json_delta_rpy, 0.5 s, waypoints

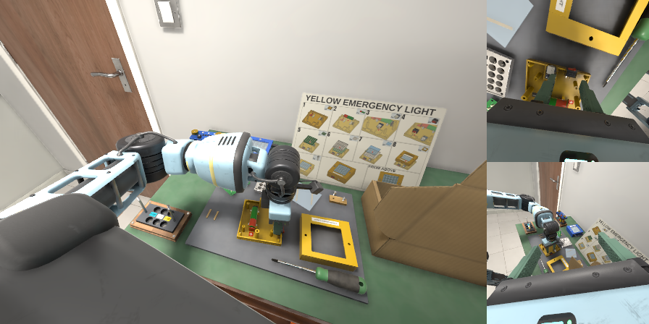R 376 -186 1349, 41 84 -35, 88 -25 41, 110. L 433 87 941, 3 -6 -100, -95 -31 -1, 46. Base. Camera 130 38 1416, 67 35 -66, 46 -89 0

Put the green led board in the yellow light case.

{"right": {"position": {"x": 0.0, "y": 0.4, "z": 0.0}}, "left": {"position": {"x": 45.2, "y": 117.0, "z": 19.2}, "rotation": {"roll": -11.8, "pitch": -4.2, "yaw": 28.7}, "grip": 0.82}}
